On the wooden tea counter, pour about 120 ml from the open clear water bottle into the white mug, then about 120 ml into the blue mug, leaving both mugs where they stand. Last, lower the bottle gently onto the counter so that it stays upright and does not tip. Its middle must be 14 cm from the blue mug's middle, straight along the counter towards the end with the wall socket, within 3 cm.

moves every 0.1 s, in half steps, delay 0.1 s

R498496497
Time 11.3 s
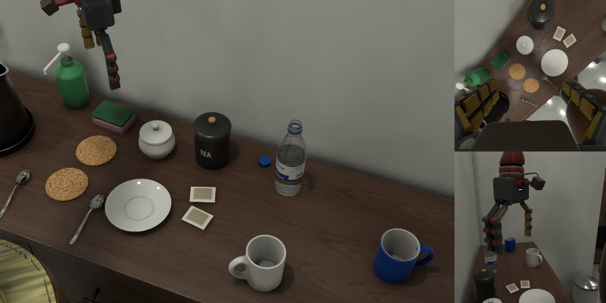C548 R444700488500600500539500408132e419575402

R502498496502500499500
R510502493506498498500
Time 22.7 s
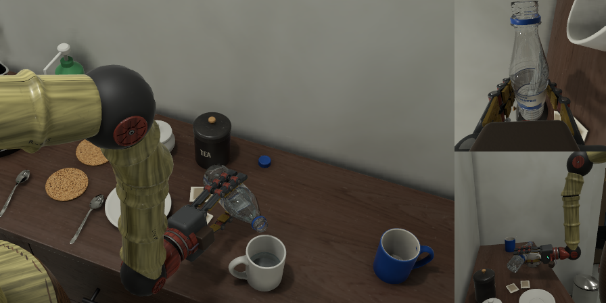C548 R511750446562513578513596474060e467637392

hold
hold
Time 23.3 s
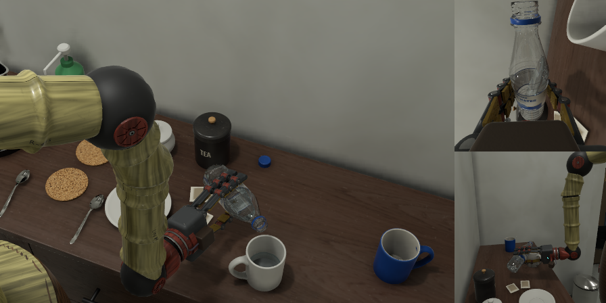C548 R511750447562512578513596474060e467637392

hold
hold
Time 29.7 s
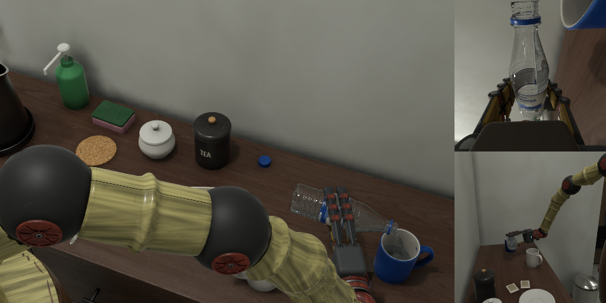C548 R561745434496501600505600499060e503659359

R497504499491500480500
R500500500493500486500
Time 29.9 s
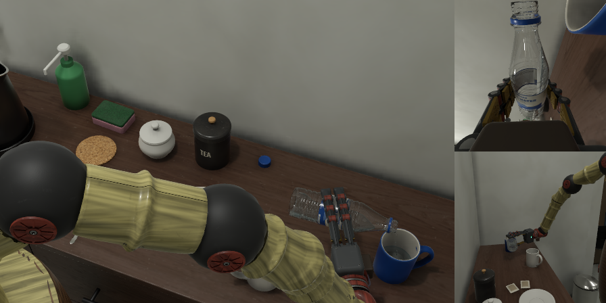C548 R561746434496506600513599495060e502657359

R498500501495500493500
hold
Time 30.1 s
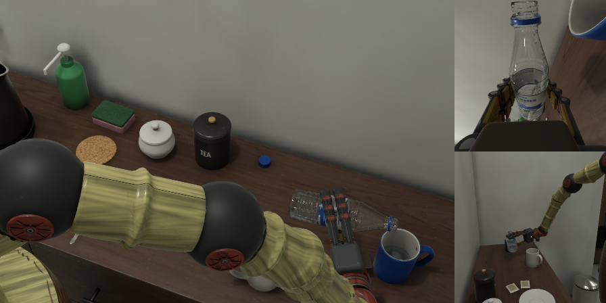C548 R561747434496508600518598492060e502656359

hold
hold
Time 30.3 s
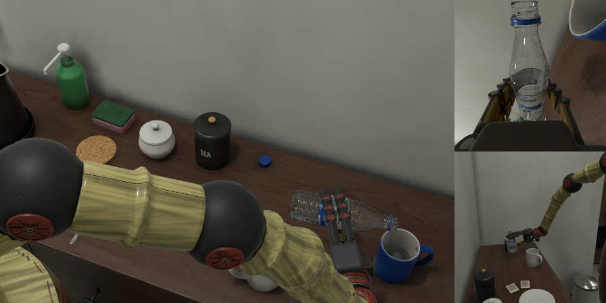C548 R561747434496509600518598492060e502656359

R497496499
hold
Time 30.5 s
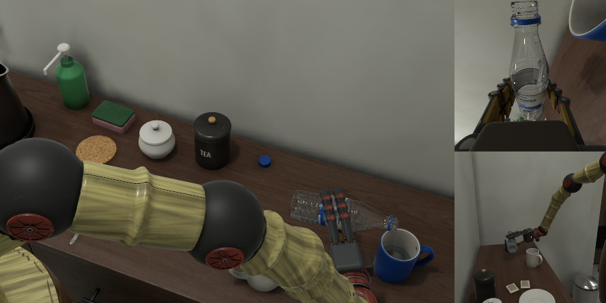C548 R561747434496509600518598492060e502656359

hold
hold
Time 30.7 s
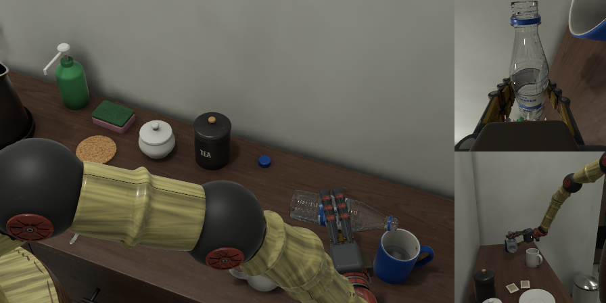C548 R561747434496509600518598492060e502656359

hold
hold
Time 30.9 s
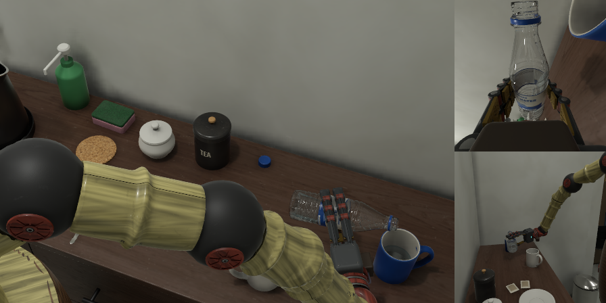C548 R561747434496509600518598492060e502656359

hold
hold
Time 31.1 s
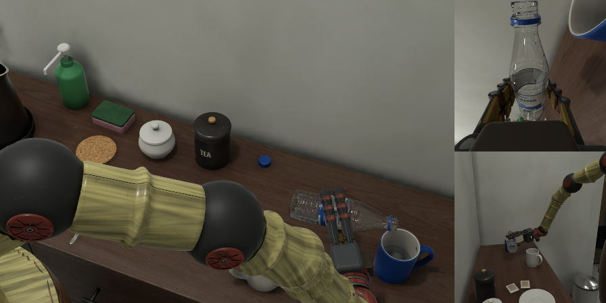C548 R561747434496509600518598492060e502656359

hold
hold
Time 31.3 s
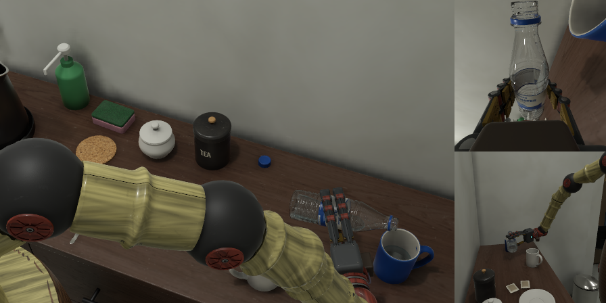C548 R561747434496509600518598492060e502656359

hold
hold
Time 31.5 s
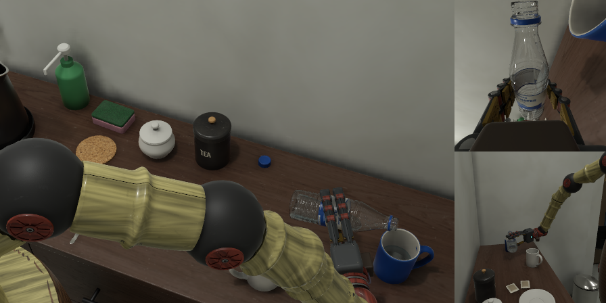C548 R561747434496509600518598492060e502656359

hold
R497496499499500496500
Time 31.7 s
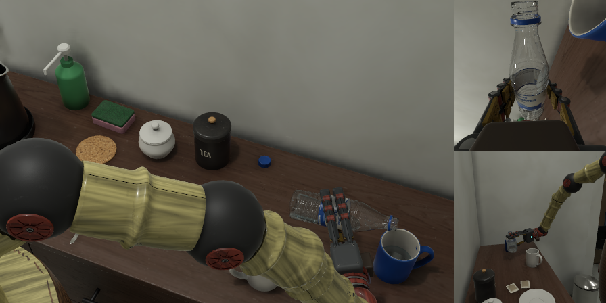C548 R561747434496509600518598492060e502656359

R497496499496502491500
R499498498494502485500
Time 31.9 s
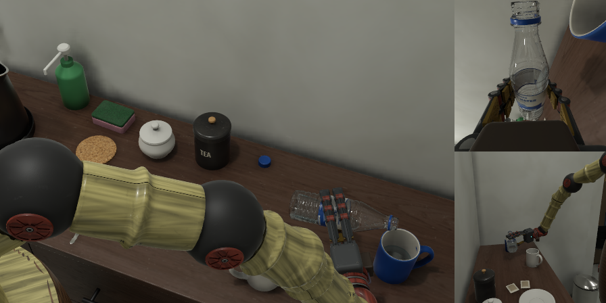C548 R561747434497509600520598492060e502656359

R499498498490502478500
R502498499487504470500
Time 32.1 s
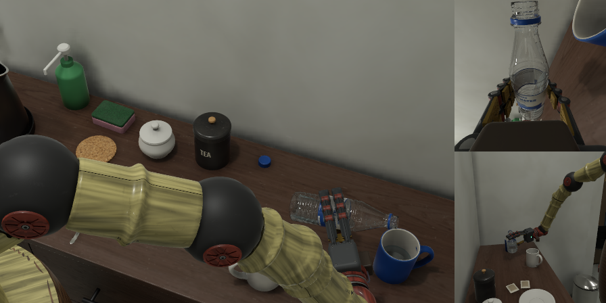C548 R561747433498512599526596489060e501654359

R502498499485504467500
R499500498485504467500
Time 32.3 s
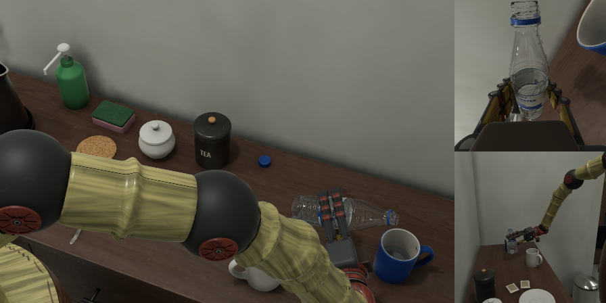C548 R561747433502517599537591483060e500651360

R500498500485504467500
R502498499482504466500
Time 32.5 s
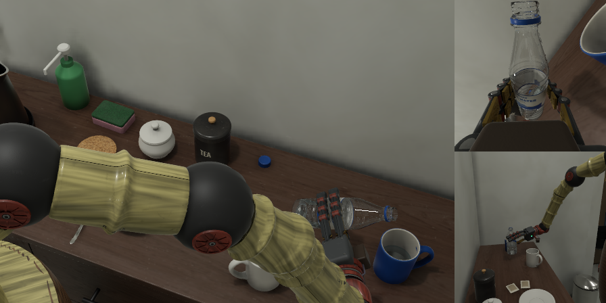C548 R562748433506522597548585478060e498647360

R502500499482506466500
R501500497482506466500
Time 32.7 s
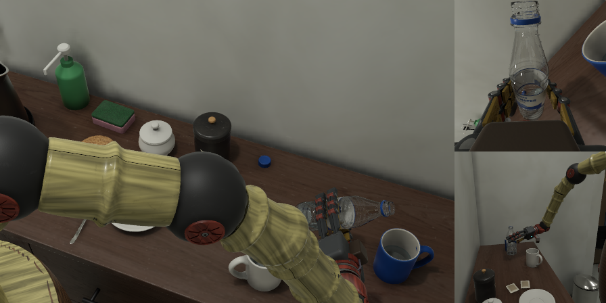C548 R562748433511527596558576471060e496644361

R501500497483504468500
R502498496483504468500
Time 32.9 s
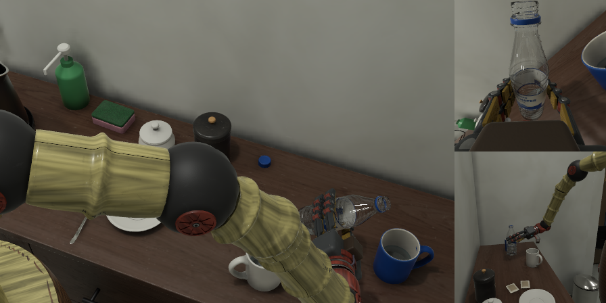C548 R562749433517532593567566465060e493640361

R502500496483504468500
R502500499483504468500
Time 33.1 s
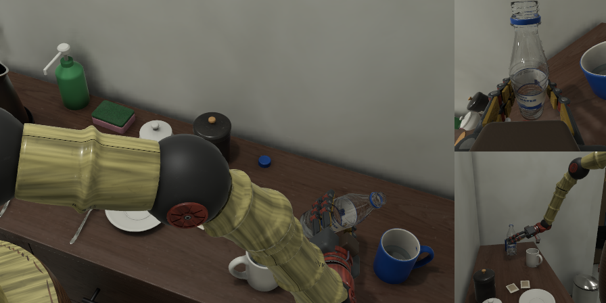C548 R563749432522535591573555461060e491638362

R500500500482504471500
R498502501482506471500
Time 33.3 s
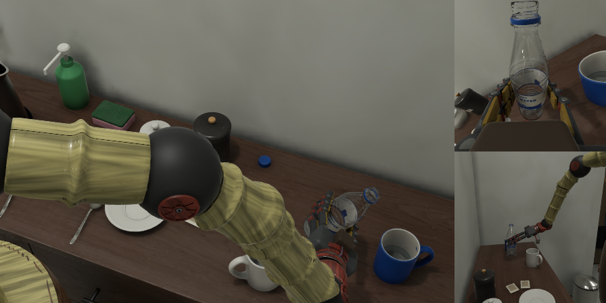C548 R563750433528538588579544456060e488636363

R498502501482506471500
R497504499484504472500
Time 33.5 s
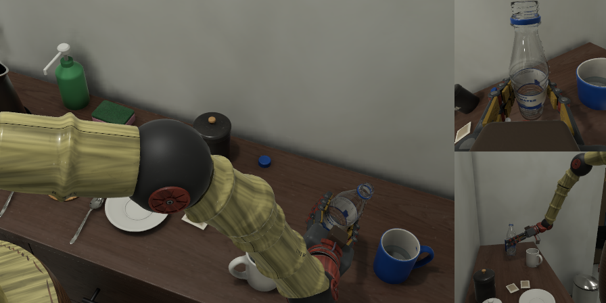C548 R563750433534540585582532452060e485634364

R498506501485504474500
R497510502486504476500
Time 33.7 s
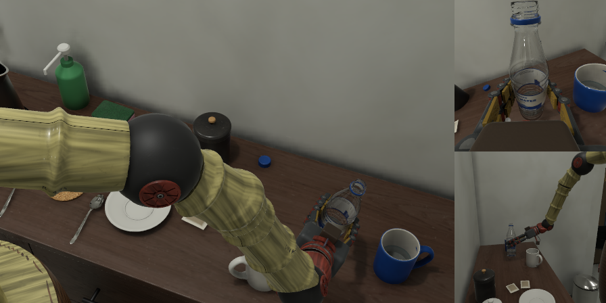C548 R563751433539542582584520449060e483633366

R497514502487504477500
R498518501489504484500
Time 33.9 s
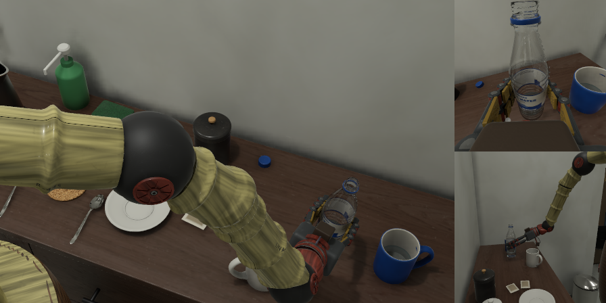C548 R563753433544542579584510447060e480633367

R498524501492504488500
R497522499495502493500
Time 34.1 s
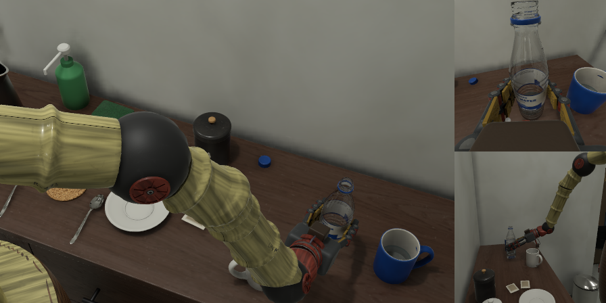C548 R563755434548543577584503446060e479635368

R497516499
R499506498499500498500
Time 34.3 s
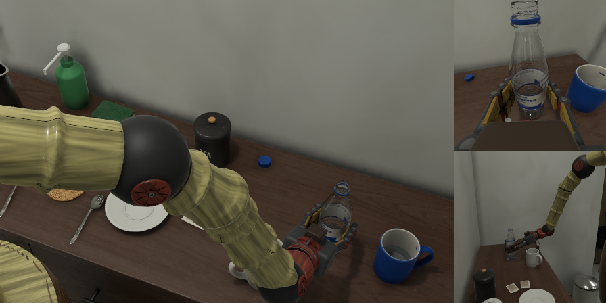C548 R563758434549542576584501445060e479637369

hold
hold
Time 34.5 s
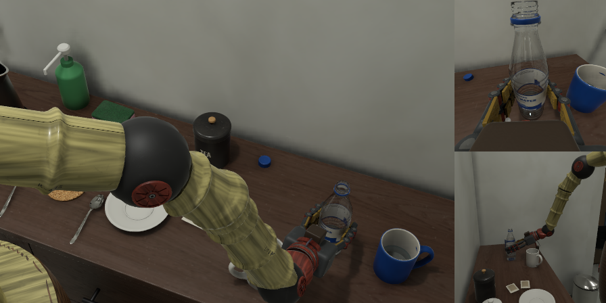C548 R563758434549542576584500446060e479638369

hold
R496500498
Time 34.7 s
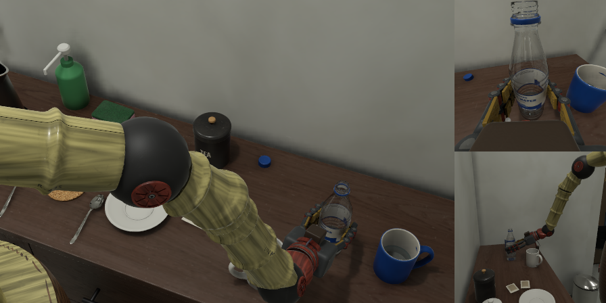C548 R563758434549542576584500446060e479638369

hold
R496500498500500500540
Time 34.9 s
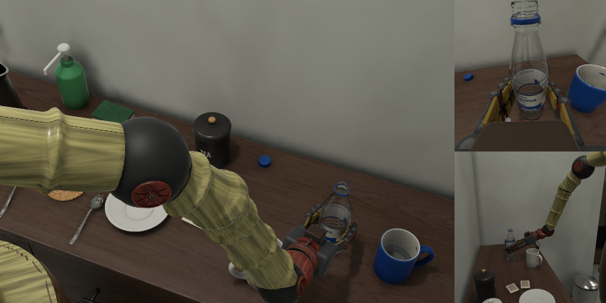C548 R563758434549542576584500446060e479638369

R496500498500500500540
R498500497500500500540
